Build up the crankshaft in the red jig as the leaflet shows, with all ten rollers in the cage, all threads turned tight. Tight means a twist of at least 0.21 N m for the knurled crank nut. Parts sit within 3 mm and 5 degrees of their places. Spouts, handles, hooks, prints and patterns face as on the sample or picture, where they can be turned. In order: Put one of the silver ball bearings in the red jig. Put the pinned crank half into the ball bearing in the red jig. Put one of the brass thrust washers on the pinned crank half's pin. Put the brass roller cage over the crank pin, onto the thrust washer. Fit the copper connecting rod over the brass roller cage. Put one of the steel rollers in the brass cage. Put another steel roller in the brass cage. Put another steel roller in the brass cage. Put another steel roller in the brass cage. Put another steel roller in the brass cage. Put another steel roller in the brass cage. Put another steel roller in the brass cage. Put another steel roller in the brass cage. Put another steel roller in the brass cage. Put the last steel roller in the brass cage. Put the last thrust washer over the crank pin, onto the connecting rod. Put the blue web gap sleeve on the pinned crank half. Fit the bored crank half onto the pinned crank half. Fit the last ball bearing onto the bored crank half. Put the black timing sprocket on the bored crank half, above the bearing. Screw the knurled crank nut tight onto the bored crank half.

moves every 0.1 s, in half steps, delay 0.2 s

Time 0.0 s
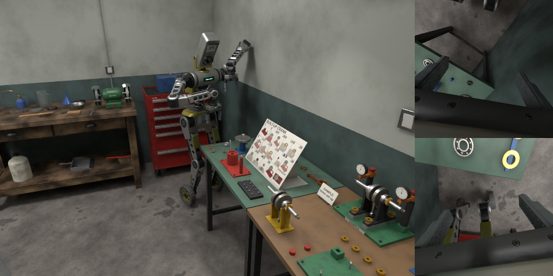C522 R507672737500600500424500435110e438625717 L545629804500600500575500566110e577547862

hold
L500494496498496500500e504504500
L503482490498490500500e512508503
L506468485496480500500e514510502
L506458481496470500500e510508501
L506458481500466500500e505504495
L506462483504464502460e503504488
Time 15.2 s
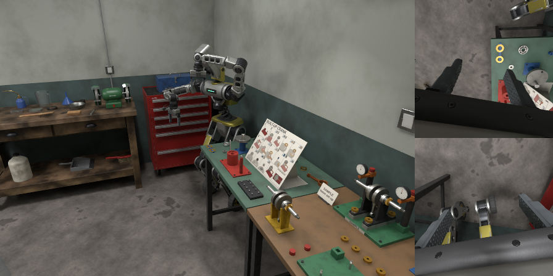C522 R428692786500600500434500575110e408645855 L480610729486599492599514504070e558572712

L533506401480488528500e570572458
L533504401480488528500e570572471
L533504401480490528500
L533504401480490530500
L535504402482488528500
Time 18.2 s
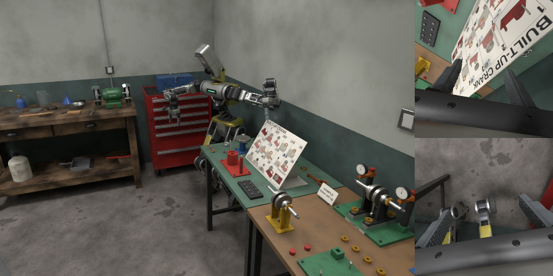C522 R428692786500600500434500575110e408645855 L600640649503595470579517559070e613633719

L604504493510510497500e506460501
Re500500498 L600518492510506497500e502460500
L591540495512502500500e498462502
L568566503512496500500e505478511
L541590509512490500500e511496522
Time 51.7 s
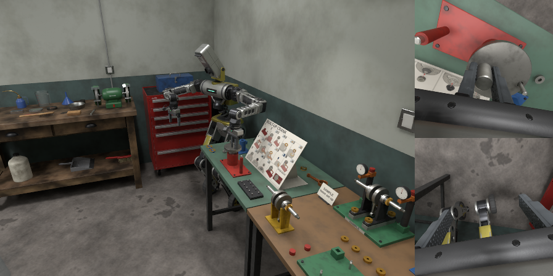C522 R428692786500600500434500575110e408645855 L537681639500600500450500587023e583630694

L500488504
L500490504
L499494506
L499500506502500500500
L499506506
L499510506502502498500
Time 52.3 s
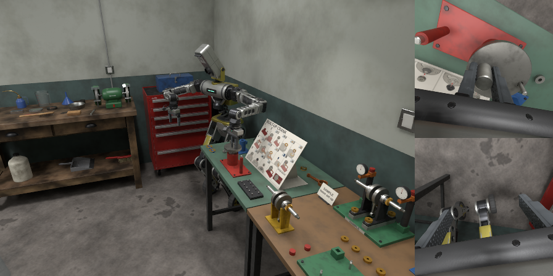C522 R428692786500600500434500575110e408645855 L538681639500600500450500587023e584630695

L499514506
L499516506
L499518506
L499522506502500496500
L499524506
L499526506
L499530506
hold
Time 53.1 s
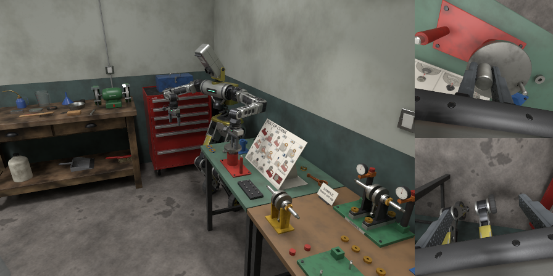C522 R428692786500600499434500575110e408645855 L538681639500600500450500587023e583630694

L499532506
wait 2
L497526506
L497520506
L498512504502500498500
L498502504
L498494504e502492500
L498488504500500500500e502490500
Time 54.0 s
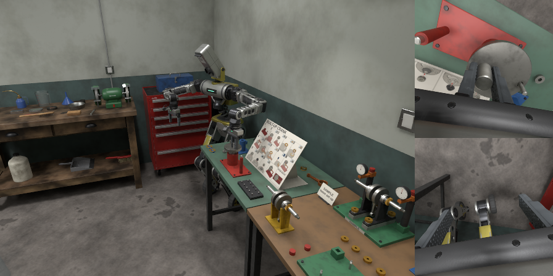C522 R428692786500600500434500575110e408645855 L537681639500600501450500587023e583630694

L498490504
L498496504
L498502504
L498506504
L498510504
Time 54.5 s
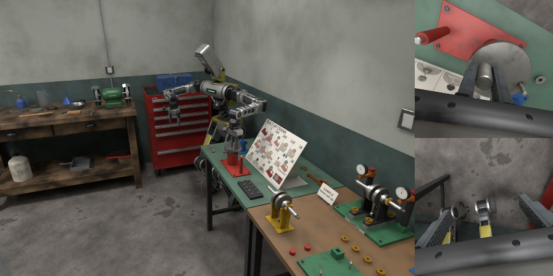C522 R428692786500600500434500575110e408646855 L537681639500600500450500587023e584629694

L497514506502500498500
L497516506
L497518506
L497522506
L497524506
L498526504
L498528504
L497530506
L495532505
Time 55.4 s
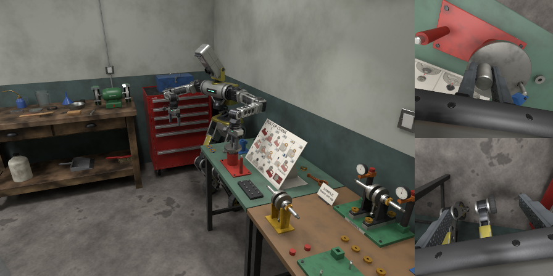C522 R428692786500600499434500575110e408646855 L537681639500600500450500587023e583630694

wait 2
L498526504
L498522504
L498512504
L498504504500500500500
L500496504
L500490502
hold
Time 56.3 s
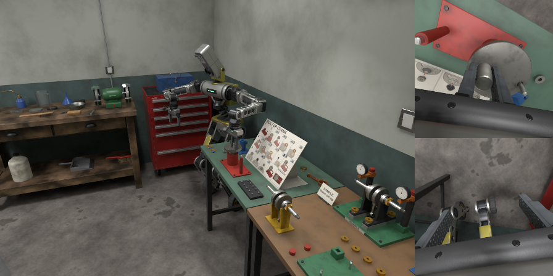C522 R428692786500600500434500575110e408646855 L537681639500600501450500587023e583630694

L500494502
L500500502
L500506502
L500510502
L500512502
L502516502
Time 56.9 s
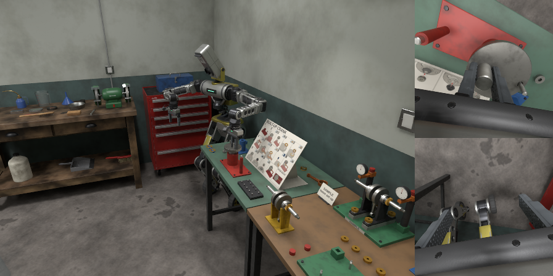C522 R428692786500600500434500575110e408646855 L537681639500600500450500587023e583629694

L502518502
L502522502500500498500
L500524502
L500526502
L502528502
L502530502
L502532502
L500534502
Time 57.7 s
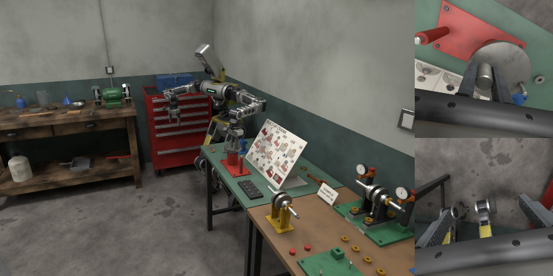C522 R428692786500600499434500575110e408646855 L538681639499600500450499587023e583630694

hold
L500536502
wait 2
L500530502
L500524502
L500516502
L500508502498502498500
L500500502
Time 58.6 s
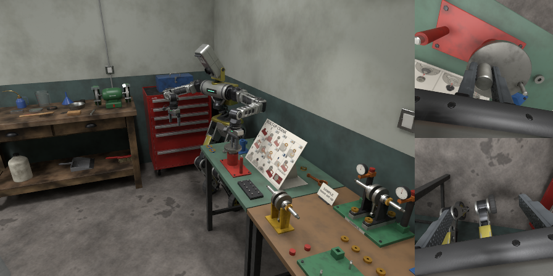C522 R428692786500600500434500575110e408646855 L538681639499600501450499587023e583630694

L500496502
L500498502
L500504502
L500508500498500498500
L500512500
L500516500
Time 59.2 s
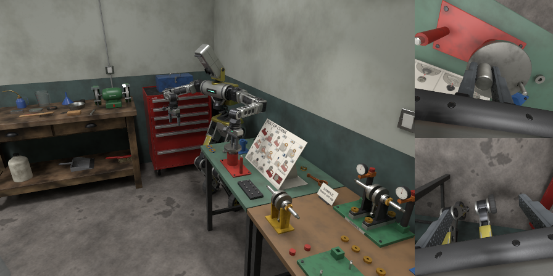C522 R428692786500600500434500575110e408646855 L537681639500600500450500587023e583630694

L502518500
L502522500
L502524500
L502526500
L502528500497500496500
L502530500
L502532500
L502534500
L502536500
hold
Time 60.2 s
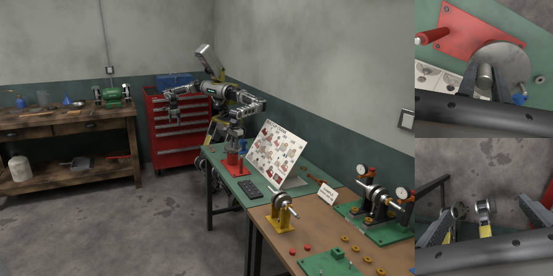C522 R428692786500600499434501575110e408646855 L537681639499600500450500587023e583630694

hold
L502532500
L500528500499500496500
L500518500
L500510500500500498500
L500500502
L500492502
L500486502502500500500
L500484502
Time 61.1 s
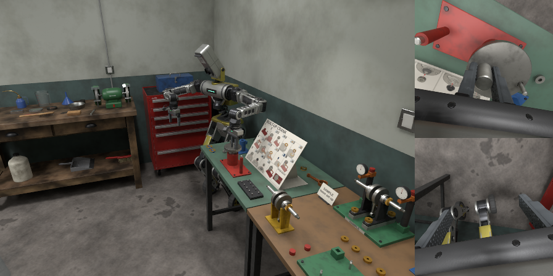C522 R428692786500600500434500575110e408646855 L537681639500600500450500587023e584630694

hold
hold
L500486502
hold
hold
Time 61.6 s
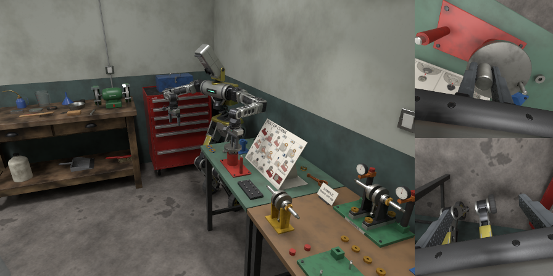C522 R428692786500600500434500575110e408646855 L537680639500600500450500587023e584630694

L500490502
L500492502
L500496502
L500498502500500500500
L500500502
L500504500500500498500
L500506500
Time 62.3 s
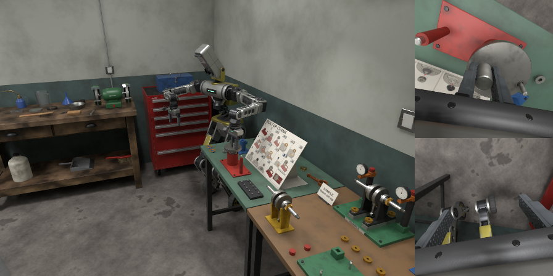C522 R428692786500600500434500575110e408646855 L537681639500600500450500587023e583630694

L500508500
hold
L500510500
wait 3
L500512500
L500514500498500498500
L500516500
L500520500
L502522498
L502524498
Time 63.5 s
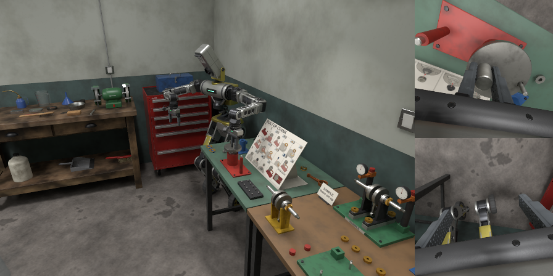C522 R428692786500600500434500575110e408646855 L537681639500600500450500587023e583630694

L502528498
L502530498497500496500
L502532498
L502534498
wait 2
L502536498
L502538498
L502540498
hold
L502544498495500493500
L502546498
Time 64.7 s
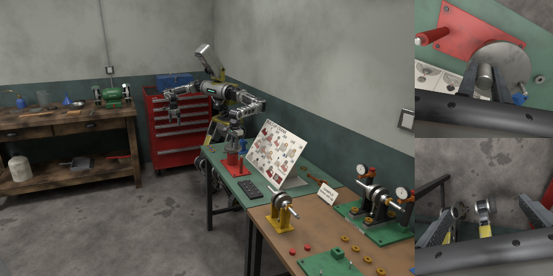C522 R428692787500600499434501575110e408646855 L538681639500600501450499587023e583630694

hold
L502550496
hold
L502546496
hold
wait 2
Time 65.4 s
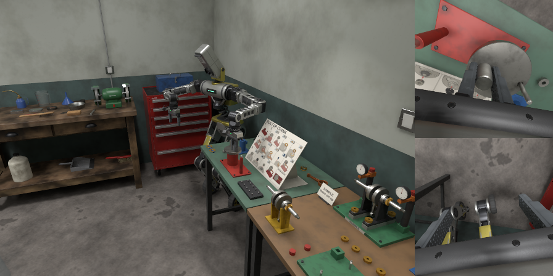C522 R428692786500600499434500575110e408646855 L537685639501600500450501587023e583631694

L502522498
L502524498
L502526498
L502528498
L502528498
L502530498498500498500
L502532498
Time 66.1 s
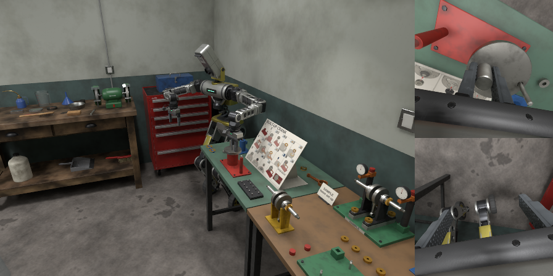C522 R428692786500600499434500575110e408646855 L537685639501600499450501587023e583631694

hold
L502532498
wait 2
L502524500498500498500
L502514502500500498500
L500504502502500500500
L500504504500500500511
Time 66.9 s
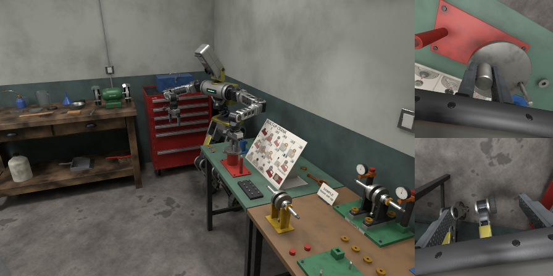C522 R428692786500600500434500575110e408646855 L537686639500600500450500587023e583631694

hold
hold
hold
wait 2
L500490502
L500476502
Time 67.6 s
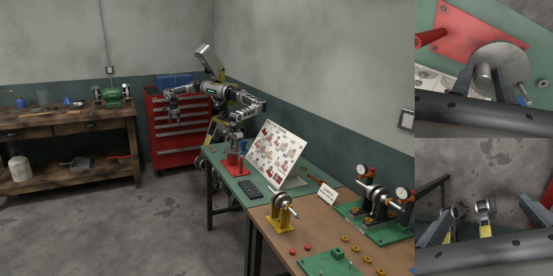C522 R428692786500600500434500575110e408646855 L537686639500600500450500587034e584631694

L500452500
L500432502
L495422509500498500500
L487426523500494500531
L473452551500488500500
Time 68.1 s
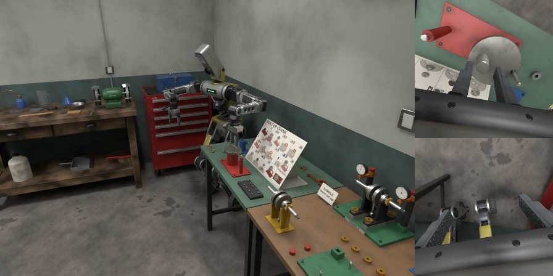C522 R428692786500600500434500575110e408646855 L537671640500600500450500586034e583628694

L460484576500484500500
L453504589500480500500
L450512592502478500500e513496506
L450516592502480500500e506498501
L452518593502480500500e498502498
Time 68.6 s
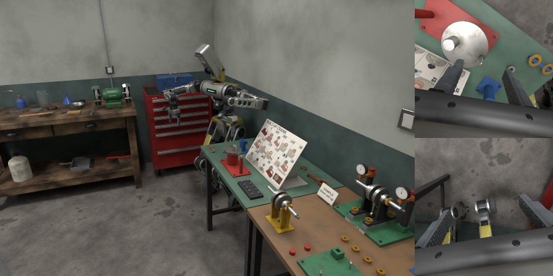C522 R428692786500600500434500575110e408645855 L526666660500600499437501578065e587627696

L450516592502480500500e491502493
L450514592502480500500
L450520591502480500500
L453526589502480500500
L453534587502480500500
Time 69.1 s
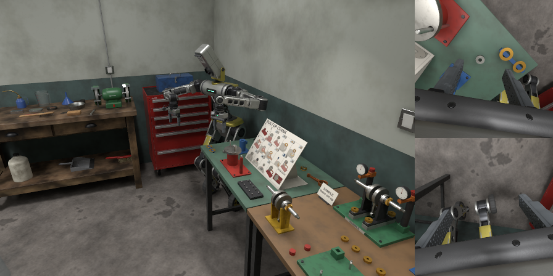C522 R428692786500600500434500575110e408645855 L513670685500600499423501564065e583628694

L455544583500480502500
L458556575500482502500
L463566570502484500500
L468570559502486500500e455524490
L476572545500490500500
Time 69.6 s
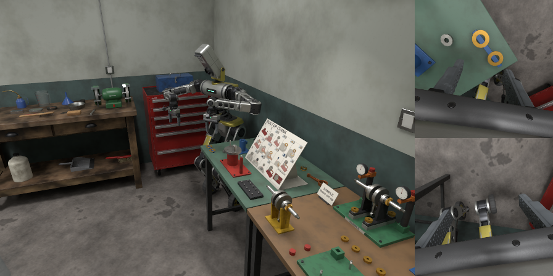C522 R428692786500600500434500575110e408646855 L501684707500600500414500550065e571633690

L484572528500494500500
L492570515
L497558506
L500544502500500502500
L500528498
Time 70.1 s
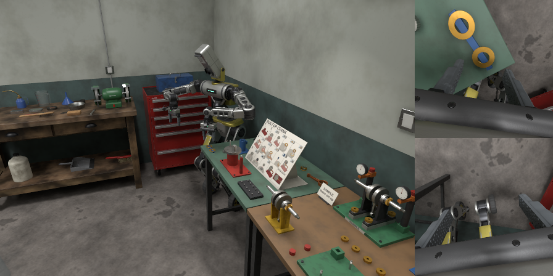C522 R428692786500600500434500575110e408646855 L498702715501600500411500546065e565641690

L500514498
hold
L500502500
hold
hold
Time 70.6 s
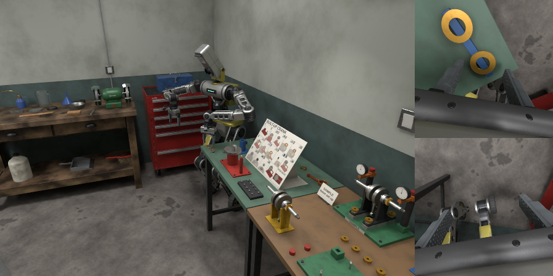C522 R428692786500600500434500575110e408646855 L498707714500600500411500546065e565642690

hold
hold
L500500498
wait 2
L500502500
hold
L500500500
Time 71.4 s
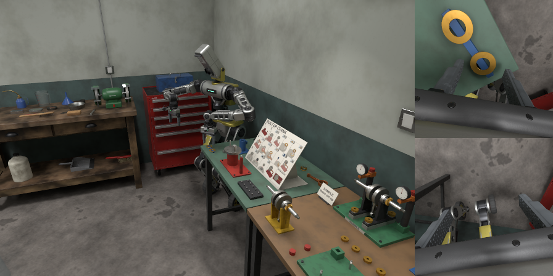C522 R428692786500600500434500575110e408646855 L498707714500600500411500546065e565642690

L500506500
L500516500
L502524500
L502526500
L502522500
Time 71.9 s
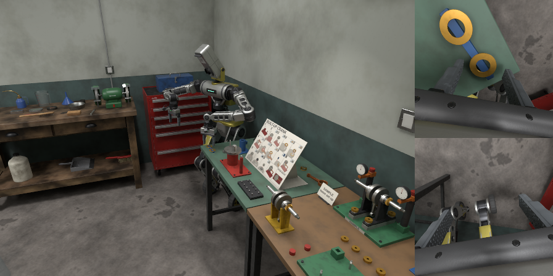C522 R428692786500600500434500575110e408646855 L498710714500600500411500546065e565643691

hold
hold
L500498500500500500477
hold
L500500500
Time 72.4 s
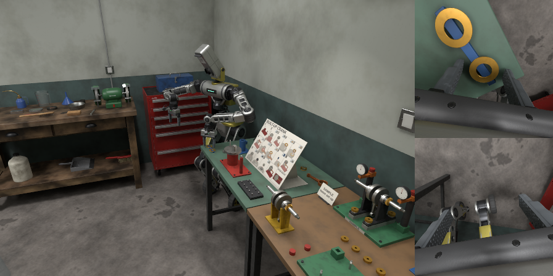C522 R428692786500600500434500575110e408646855 L498713714500600500411500546057e565644691

hold
hold
L500500500500500500496
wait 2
L498488500
L500472498
L503448492
L510430483
